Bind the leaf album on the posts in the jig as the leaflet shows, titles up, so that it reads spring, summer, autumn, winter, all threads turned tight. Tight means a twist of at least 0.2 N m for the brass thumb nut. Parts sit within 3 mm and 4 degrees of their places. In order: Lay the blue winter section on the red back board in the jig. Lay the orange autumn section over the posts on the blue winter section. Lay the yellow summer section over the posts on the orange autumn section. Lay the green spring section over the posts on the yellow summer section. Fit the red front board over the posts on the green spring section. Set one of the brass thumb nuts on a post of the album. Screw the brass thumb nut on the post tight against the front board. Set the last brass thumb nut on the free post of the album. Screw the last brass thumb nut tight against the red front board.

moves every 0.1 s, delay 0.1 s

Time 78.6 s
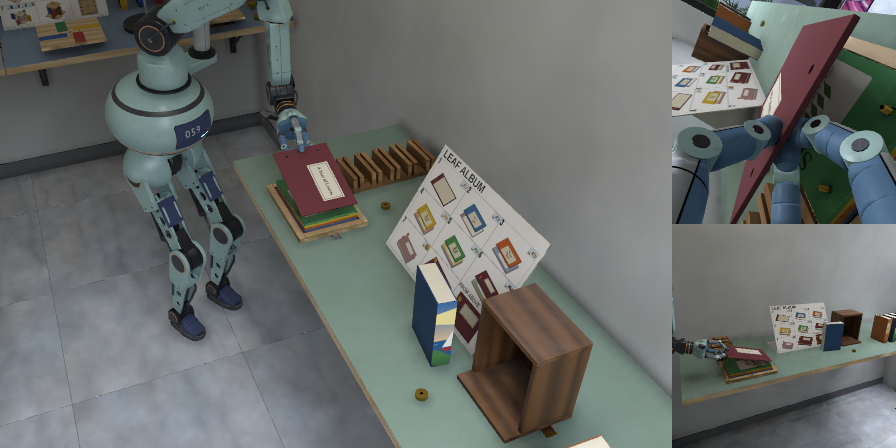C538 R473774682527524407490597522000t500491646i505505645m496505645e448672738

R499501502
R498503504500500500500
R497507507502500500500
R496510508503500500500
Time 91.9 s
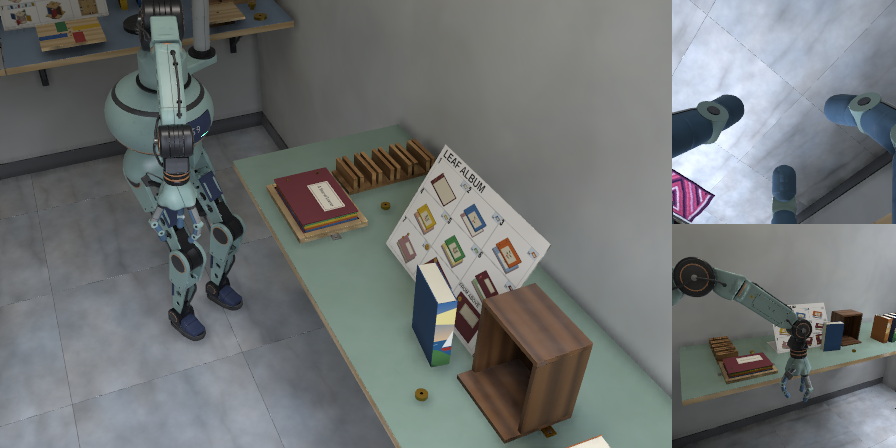C538 R399782599492600496583509554060t500462647i533519647m467519647e392678679

R485500483503502494500
R494500492
hold
R500500500
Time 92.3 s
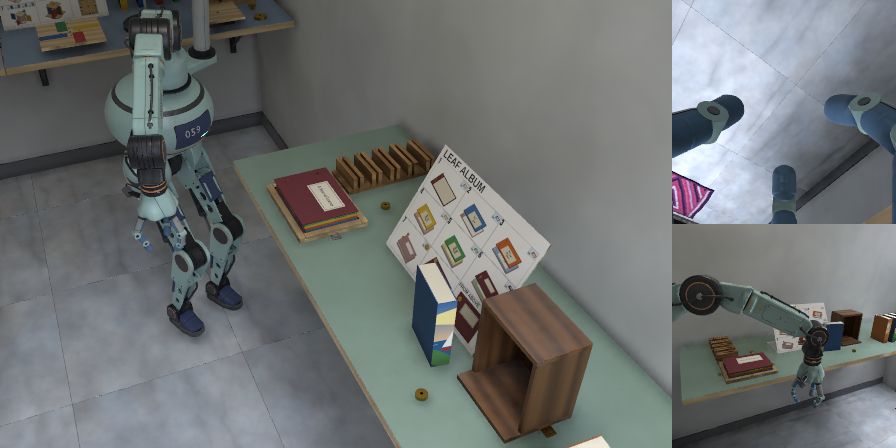C538 R394782593500600501585500552060t500462647i533519647m467519647e385688673

hold
hold
B500495503
B500487509
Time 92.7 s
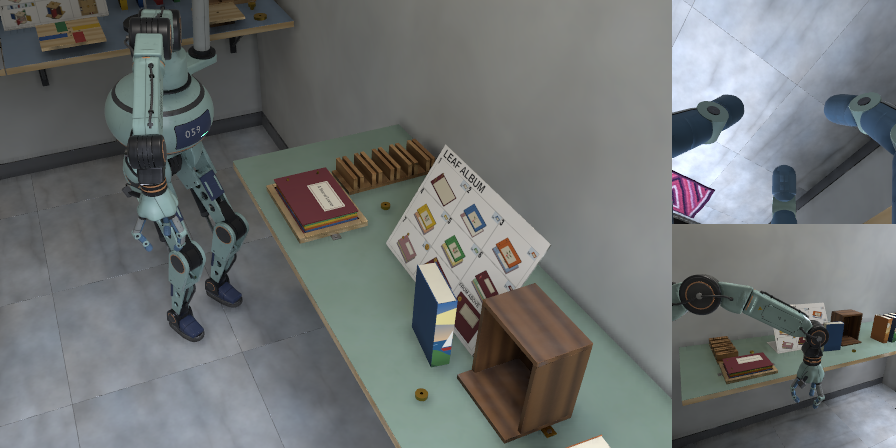C538 R394782593500600500585500552060t500462647i533519647m467519647e385688673

B499479514
B499474518
B500471519
B500472519
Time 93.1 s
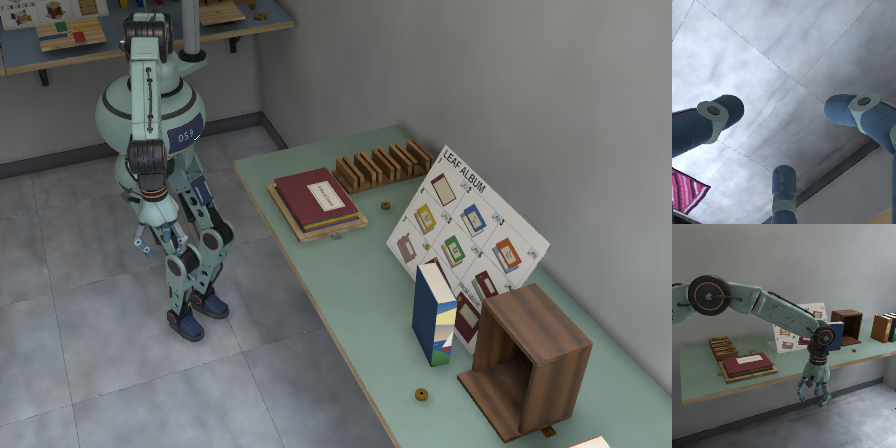C538 R395782587500600500583500555060t500462647i533519647m467519647e383687667

B499476516
B499483512
B500492506
hold
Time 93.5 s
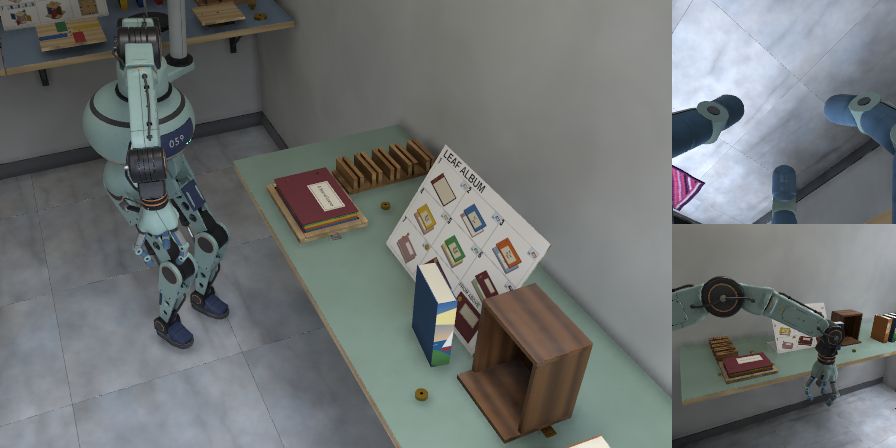C538 R397782580500600501580500560060t500462647i533519647m467519647e381688660

B501499501
B502496503
B503493505
B504490507
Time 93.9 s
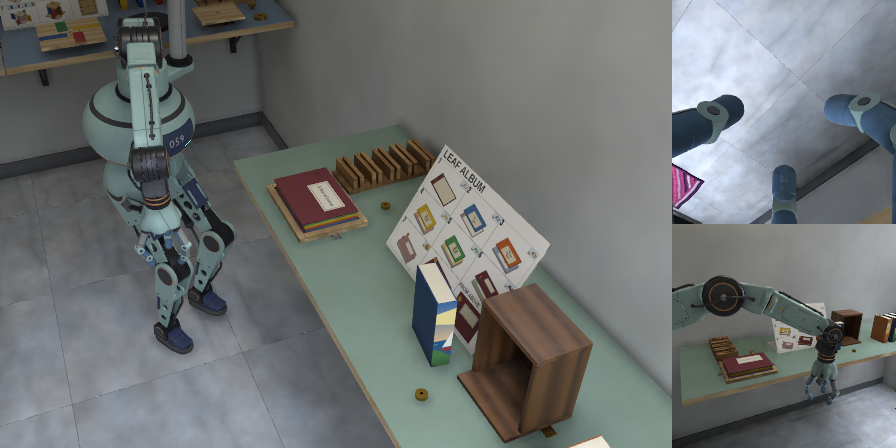C538 R398782579499600500580500560060t500462647i533519647m467519647e381688658

B506488508
B507486510
B507484512
B508482513
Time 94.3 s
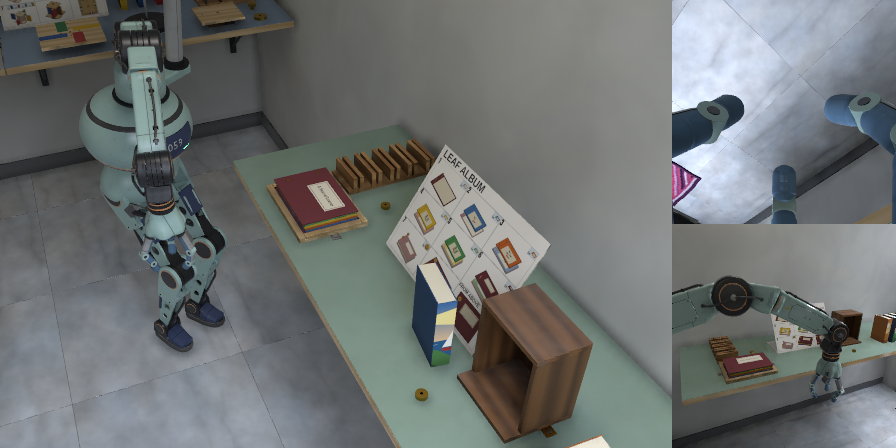C538 R402782574499600500578500562060t500462647i533519647m467519647e383688654

B509480514
B510479516
B511477517
B512475518
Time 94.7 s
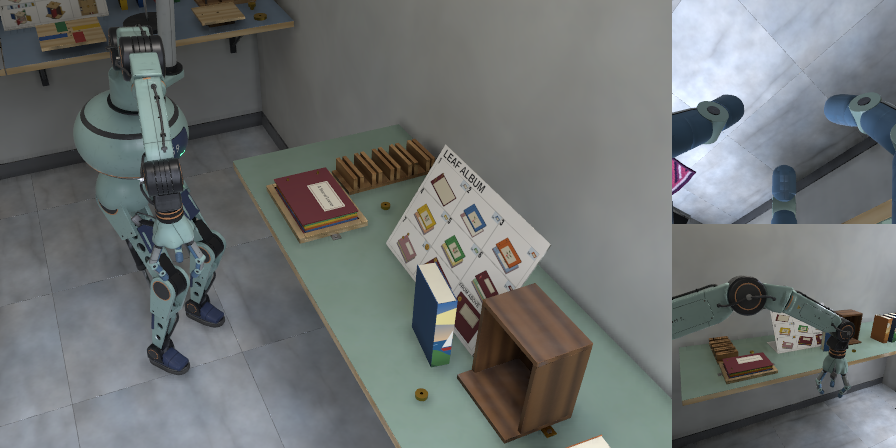C538 R408782566499600500575500566060t500462647i533519647m467519647e385687645

B512473520
B513472521
B514470522
B515468523
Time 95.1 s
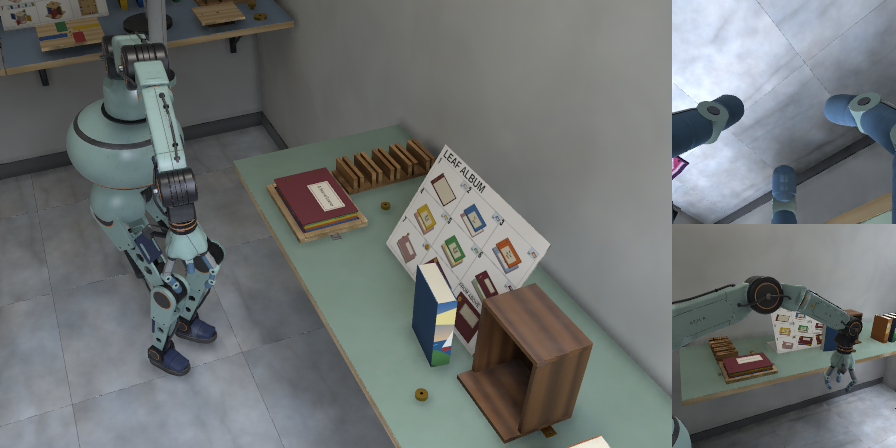C538 R416782558499600500572500570060t500462647i533519647m467519647e390688634

B516467524
B516466525
B516465526
B517464527
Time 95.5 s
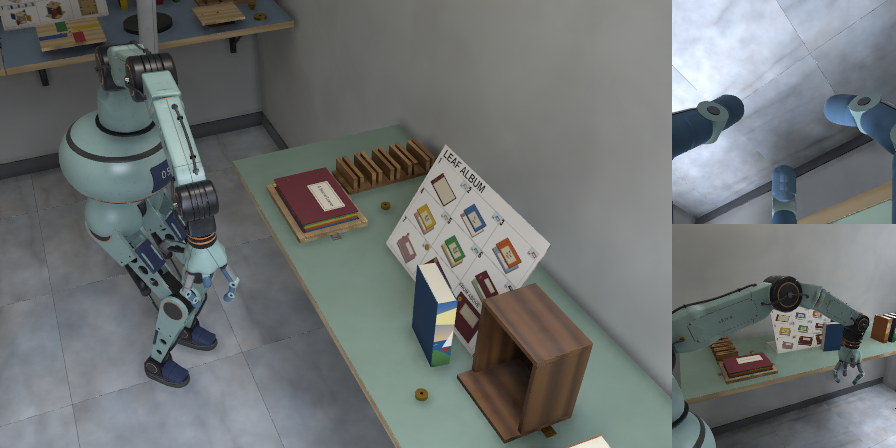C538 R429782545499600500566500575060t500462647i533519647m467519647e396687620

B518463527
B518463528
B518462529
B518461529
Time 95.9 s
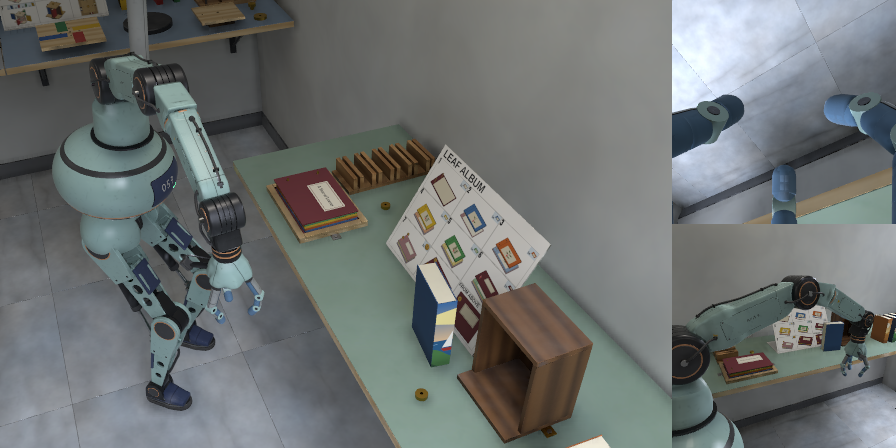C538 R442782535499600500560500580060t500462647i533519647m467519647e404687606

B519460529
B519460529
B519461529
B519461529
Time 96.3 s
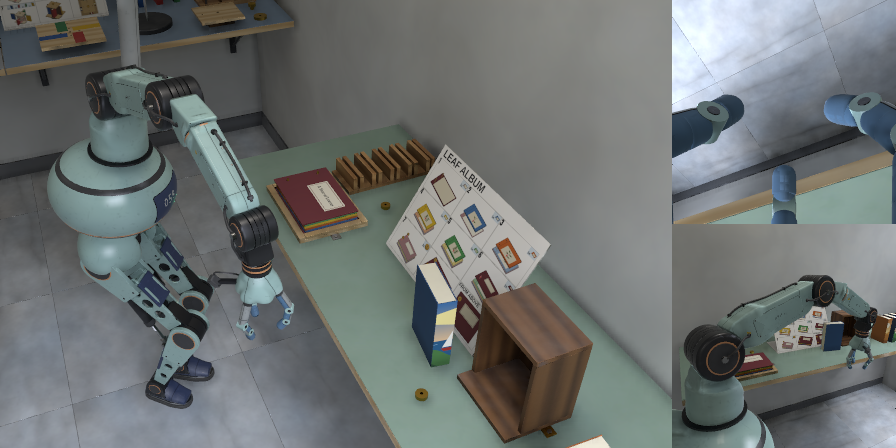C538 R460782522499600500552500586060t500462647i533519647m467519647e414687591

B519460529
B519460529
B518461529
B518462529
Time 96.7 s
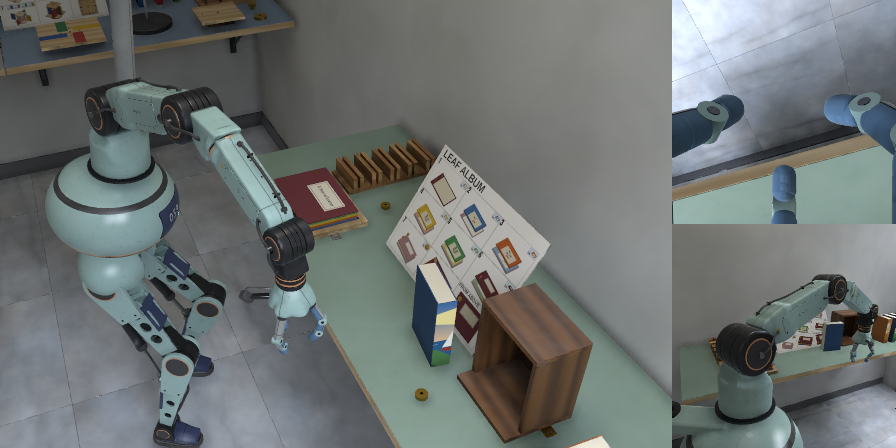C538 R478782512499600500544500590060t500462647i533519647m467519647e425688577

B518463528
B518463527
B517463526
B516465526
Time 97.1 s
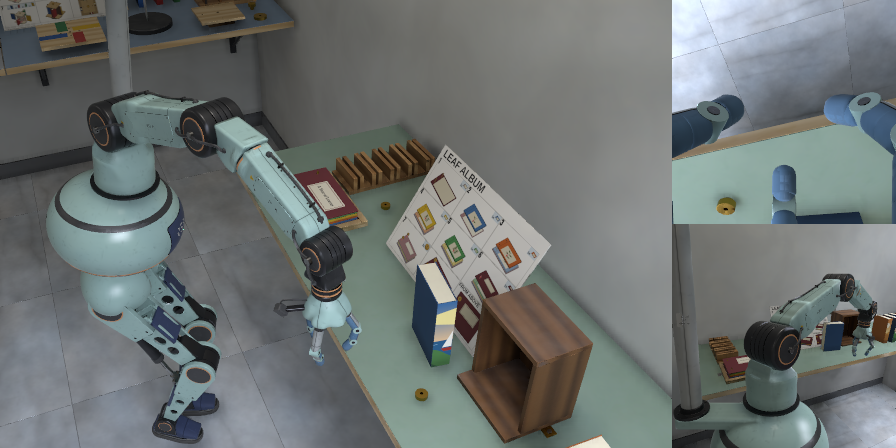C538 R495782505499600500536500593060t500462647i533519647m467519647e437688565

B516466525
B516467524
B515468523
B514470523
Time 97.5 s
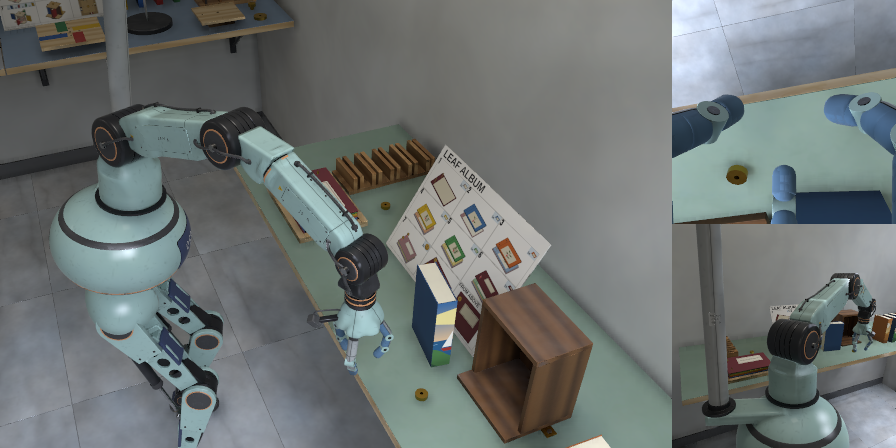C538 R511782500499600500529500596060t500462647i533519647m467519647e449688555

B513472521
B513473520
B512474519
B511476518
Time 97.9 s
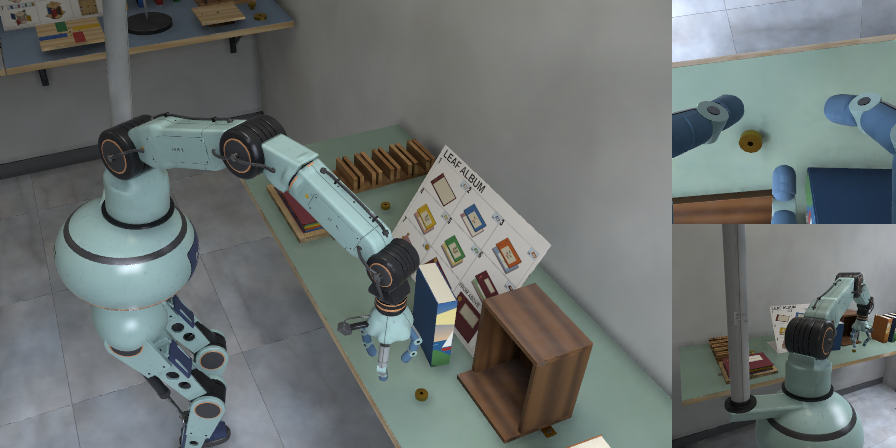C538 R524782496499600500522500597060t500462647i533519647m467519647e459688547

B510478516
B509480514
B508482513
B508484512
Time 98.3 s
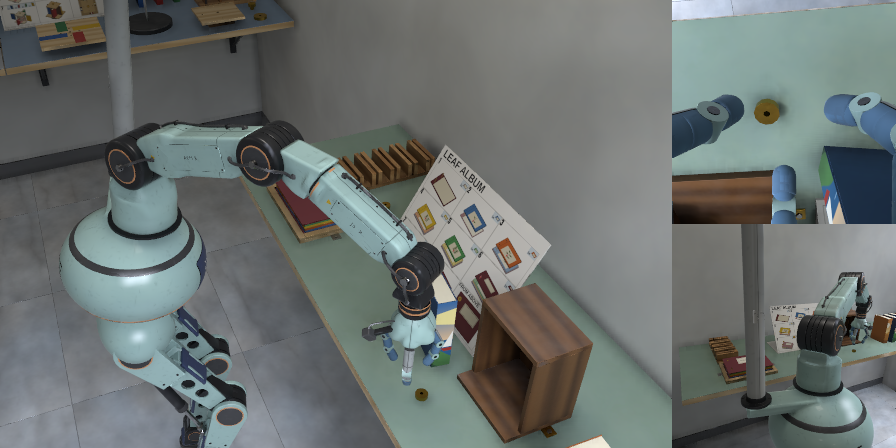C538 R534782494499600500518500598060t500462647i533519647m467519647e468688541

B507486510
B505488509
B504490507
B503493505
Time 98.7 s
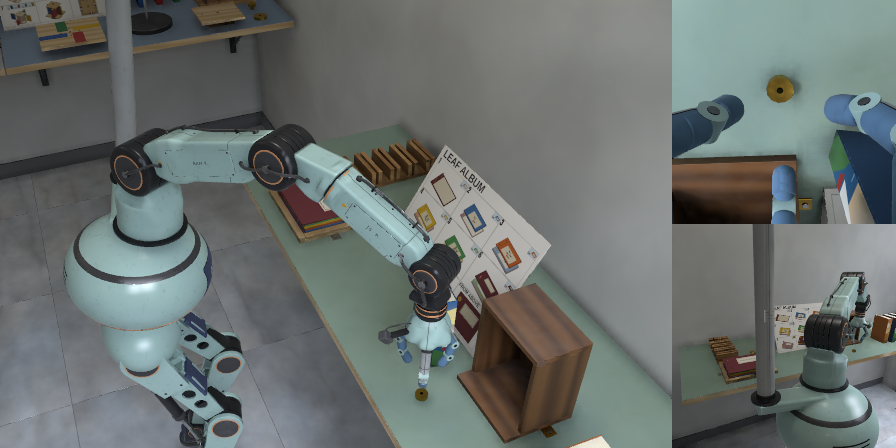C538 R541782493499600500515500599060t500462647i533519647m467519647e473688538

B502495504
B502497502
hold
hold
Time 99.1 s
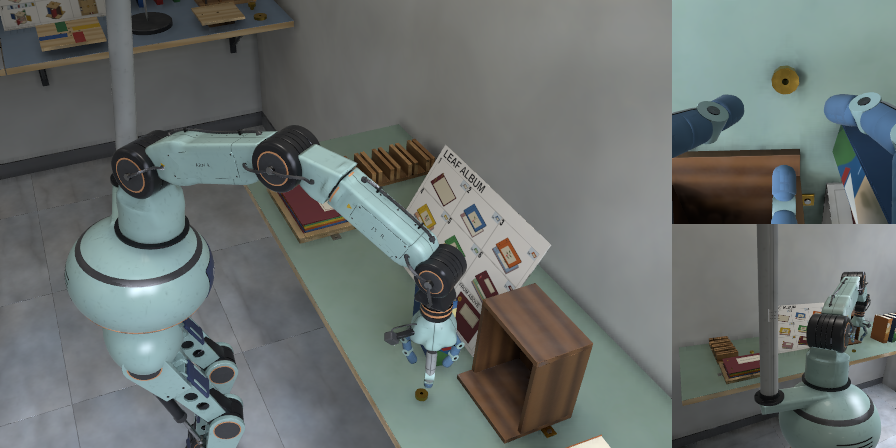C538 R543782492499600500514500599060t500462647i533519647m467519647e476688537

hold
R498506500t500503500i497498500m504498500
R496515499t500505500i495497500m505497500
R494527499t500505500
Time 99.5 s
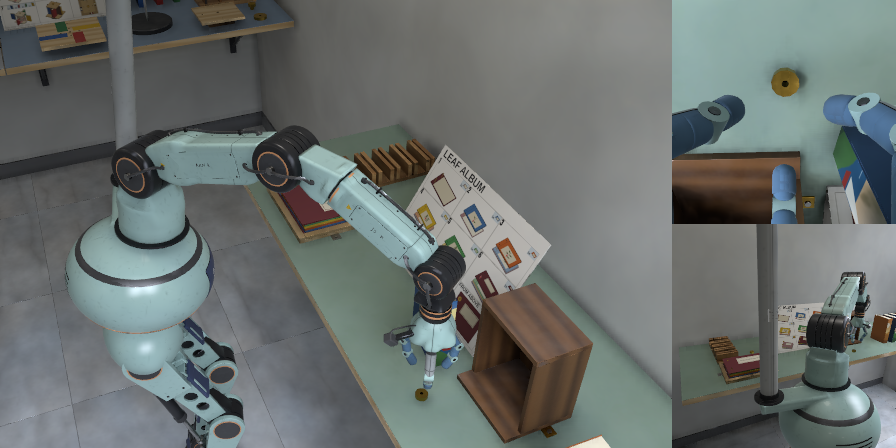C538 R543784492499600500514500599056t500464647i531518647m469518647e476688537

R494535499t500505500i495497500m505497500
R496533499t500505500i495497500m505497500
R498527499t500505500i495497500m505497500
R500516500t500505500i495497500m505497500
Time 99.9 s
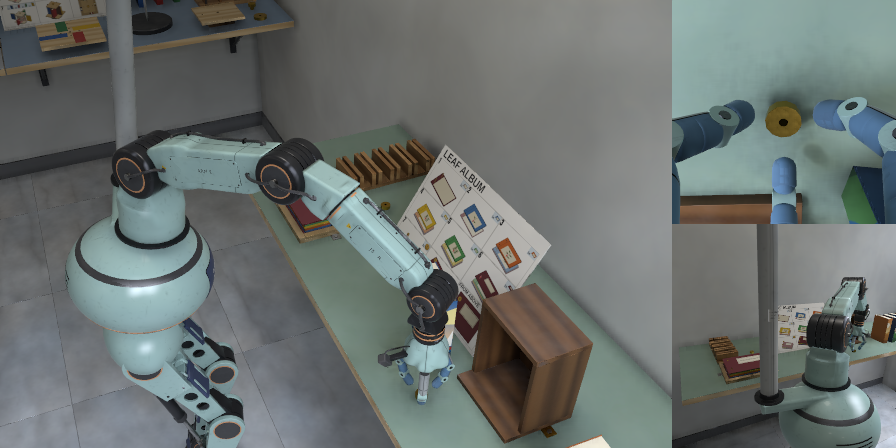C538 R541797492499600500514500599042t500471647i525515647m475515647e477693535

R500507500t500505500i495497500m505497500
R500502500t500505500i495497500m505497500
Rt500505500i495497500m505497500
Rt500505500i495497500m505497500
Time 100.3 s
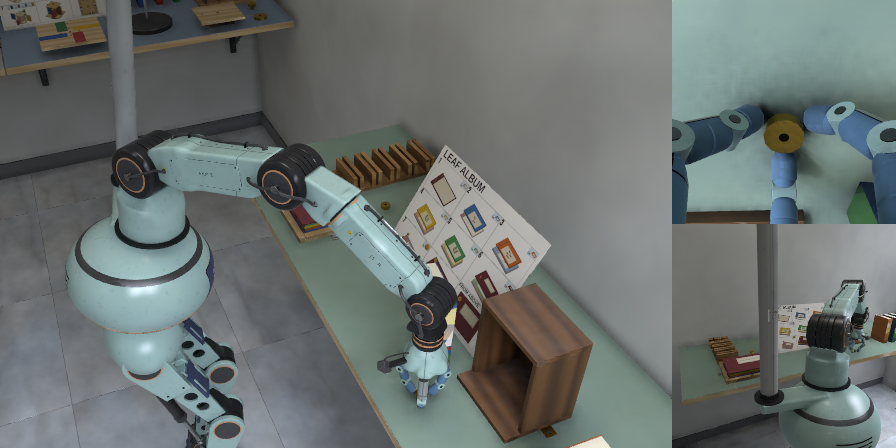C538 R541801492499600500514500599031t500476646i520512647m480512647e477696535

Rt500505500i495497500m505497500
Rt500505500i495497499m505497499
R500500500t500503498i495497497m505497497
R500498500t500508496i488493494m512493494
R500493500t500513493i483490489m517490489
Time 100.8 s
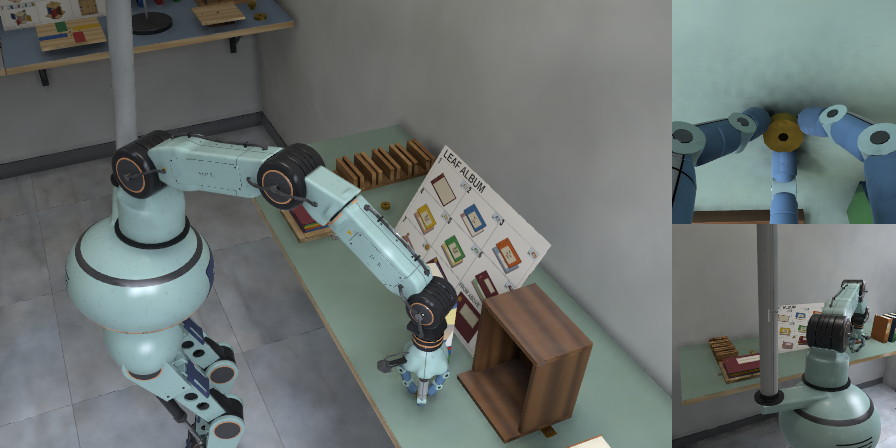C538 R541801492499600500514500599022t500481647i517510648m484510648e477696535

R498481502500498500500t500514493i482490489m518490489
R495471506500495499500i483490490m517490490
R489464513500492499500
R481464521500489500500
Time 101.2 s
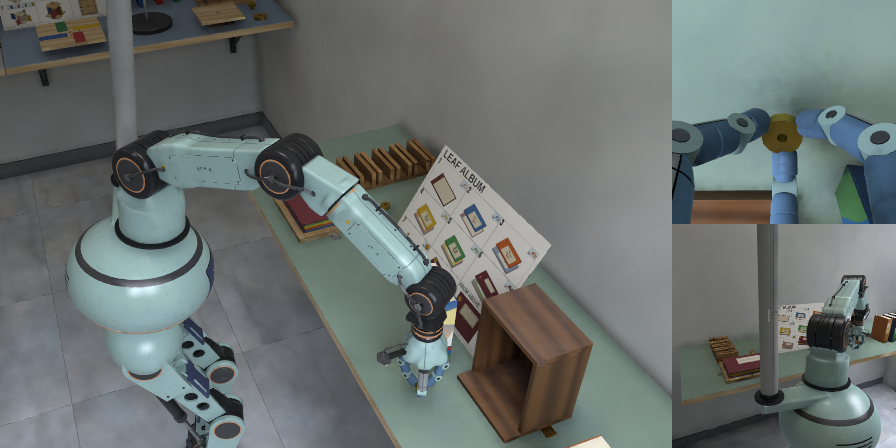C538 R540793493500600500510500599020t500481646i515509646m485509646e476689536

R473474531500486501500
R465488540500486501500
R461496546500486501500
R459499548500485501500
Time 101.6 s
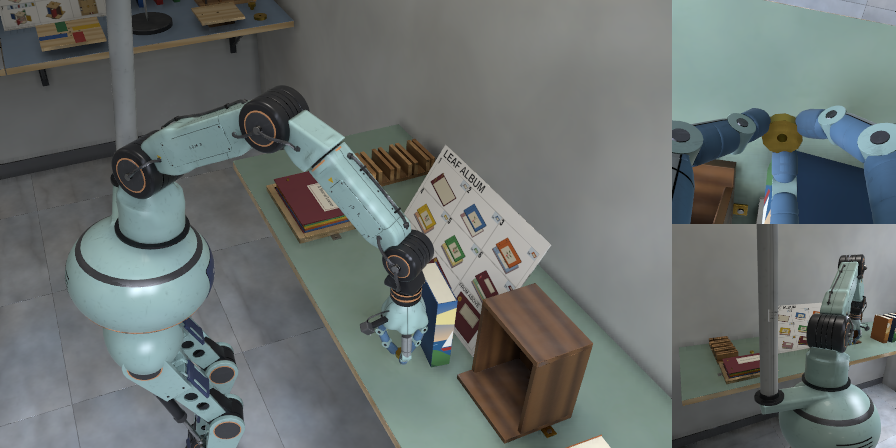C538 R531782504500600500494500600020t500481646i515509646m485509646e469668545

R459500548501485501500
R461500550501485501500
R469500554501486501500i484490491m516489491
R478500557500486501500
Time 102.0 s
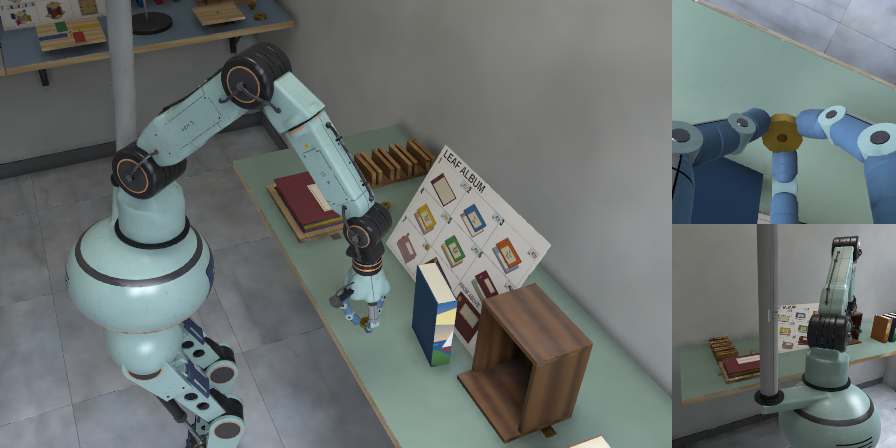C538 R511782527500600500469501595020t500481646i515509646m485509646e461653556

R485501560500485501500
R488501562501485500500
R490500563501486500500
R491499562501486501500
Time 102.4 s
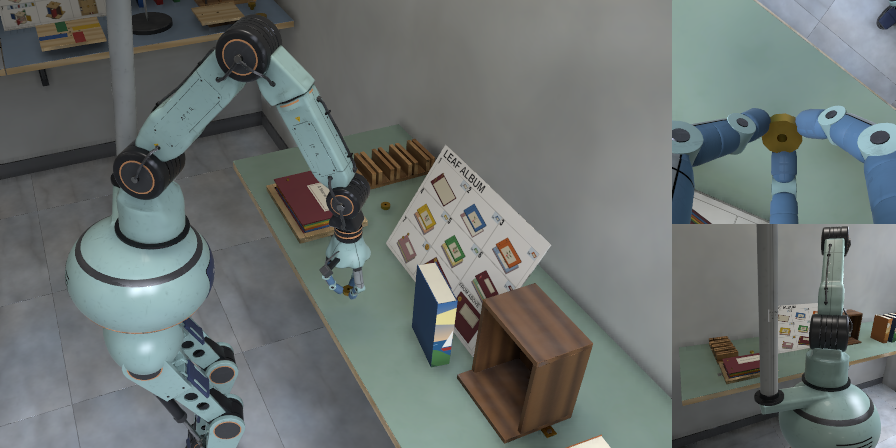C538 R504782550500600499451501587020t500481646i515509646m485509646e458646569

R491500563501485501500
R491500562501486500500
R490500563501486500500
R490500564501486500500
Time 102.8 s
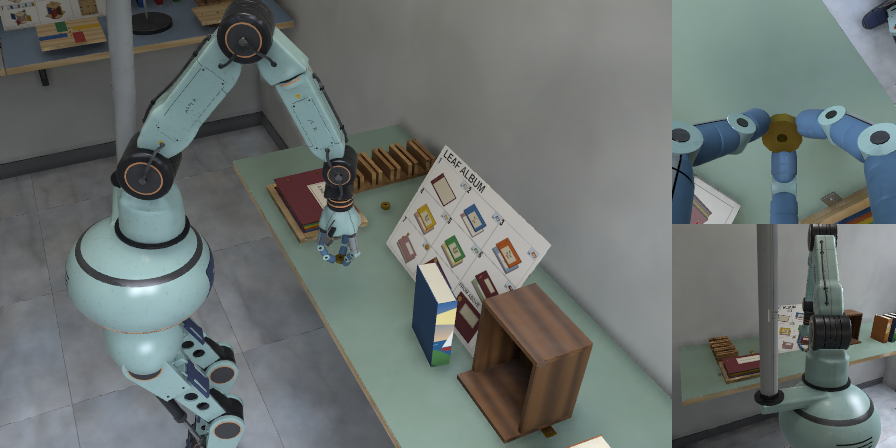C538 R500782577500600499433500574020t500481646i515509646m485509646e455644583

R491500563501486500500
R491500563501485500500
R491500563501485501500
R491500562501486501500
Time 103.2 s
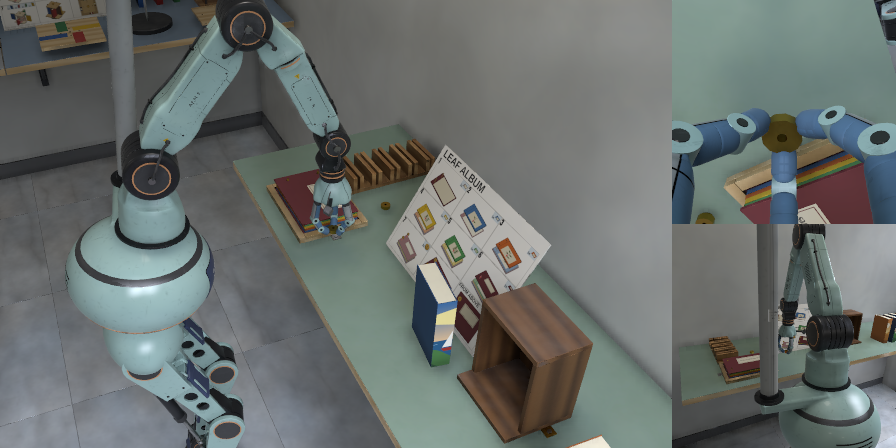C538 R495782609500600499417501555020t500481646i515509646m485509646e453644596

R491500563501486500500i485489491m516489490
R491500564501486500500
R491500563501486500500
R491500564501485500500
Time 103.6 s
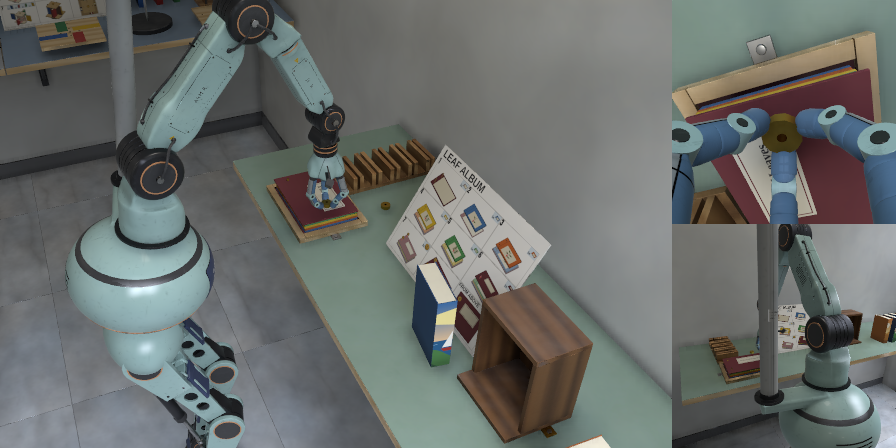C538 R491782636500600499407500536020t500481646i515508646m485509646e451646609

R490500563501485500500
R490500562500486500500
R491502557500487500500
R493504550501488501500m515489491
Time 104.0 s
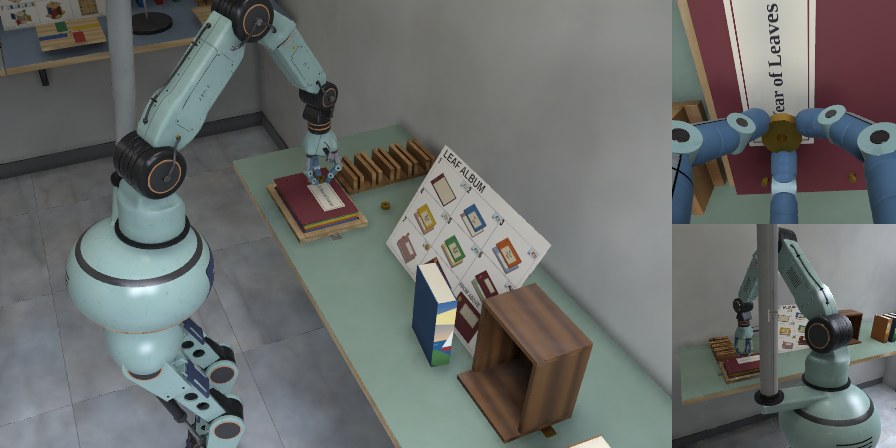C538 R487782663500600499401501515020t500481646i515508646m485509646e449652623

R495506538501491501500
R496508526501494500500
R498507516501496500500
R499505509501497500500
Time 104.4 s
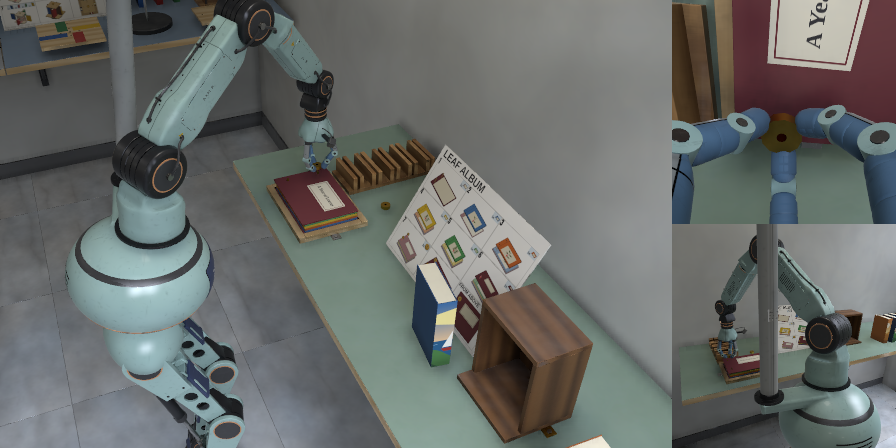C538 R484784681500600499400500500020t500481646i515508646m485508646e448659633

hold
hold
hold
R501502498500496500500
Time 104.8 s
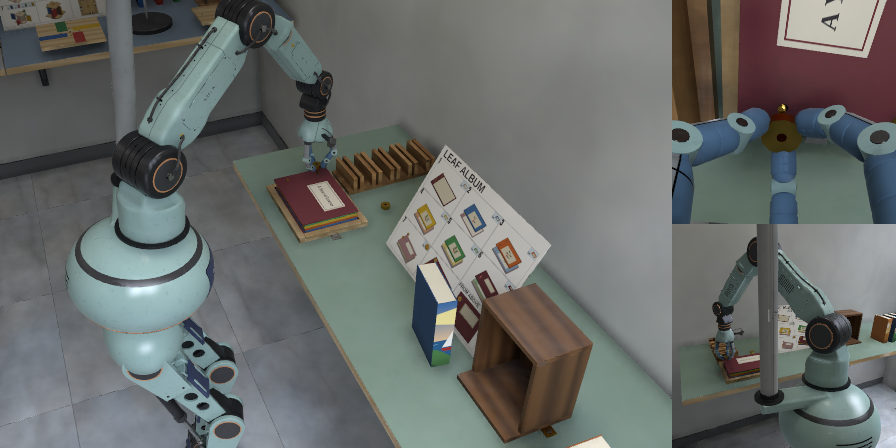C538 R484786683500600500400500498020t500481646i515508646m485508646e448660634

R503504496500488500500
R503504496500482500500
R501503497500481500500
R500502499
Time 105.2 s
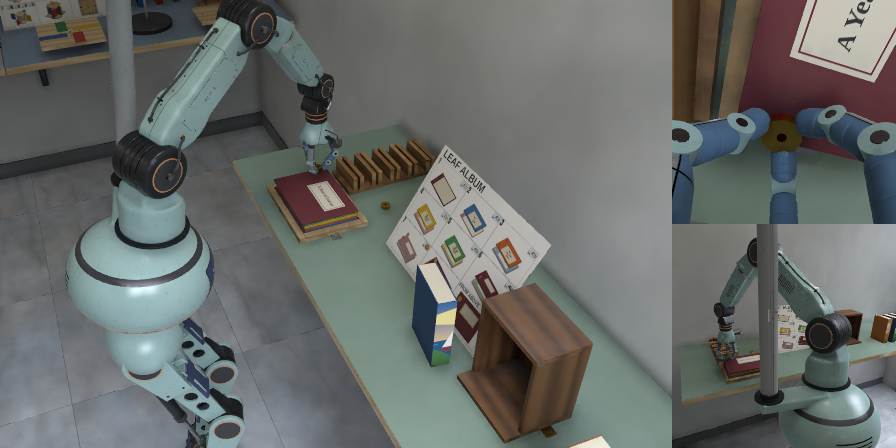C538 R484787682500600500402500478020t500481646i515508646m485508646e449661634

R500501500500507500500
R500501501500526500500
R500501501500542500500
R500501501500551500500
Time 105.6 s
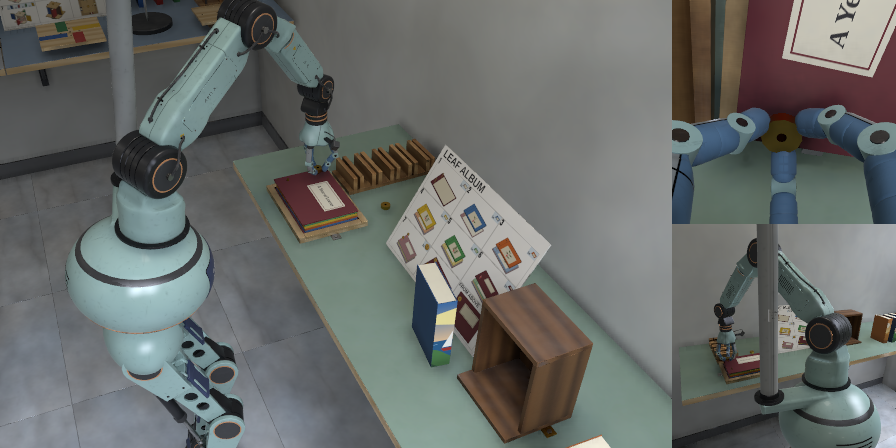C538 R484788682500600500400500490020t500481646i515508646m485508646e449661634

R501501500500553500500
R501502500500554500500t500515493i485489492m514488492
R501502501500553500500
R501501501500553500500
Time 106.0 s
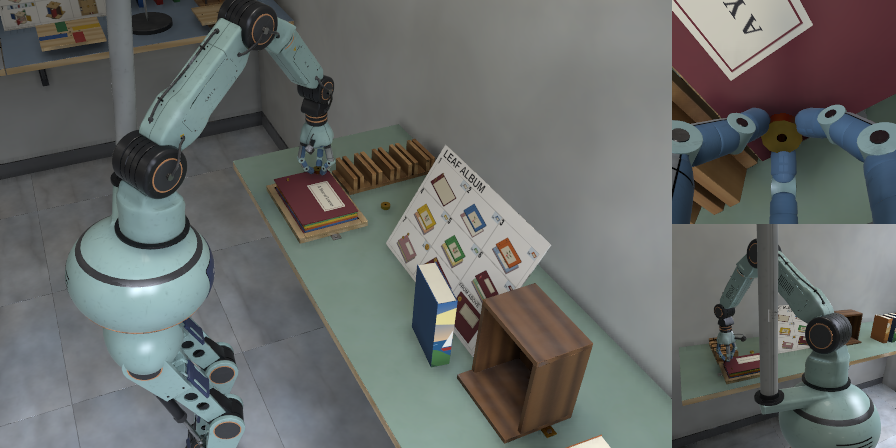C538 R485789682500600500423500564020t500481646i515508646m485508646e450662634

R501502500500554500500
R501502500500554501500
R501501500500554501500
R501501500500553500500
